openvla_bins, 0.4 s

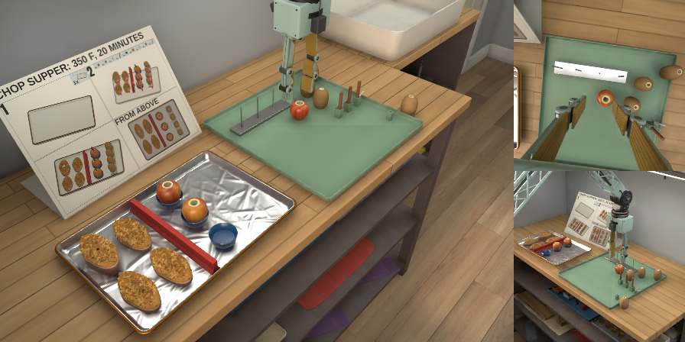R 108 -219 1210, 1 77 64, 70 -46 55, 68. Camera 728, -1 -76 -65

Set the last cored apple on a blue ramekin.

134 131 142 128 128 128 98
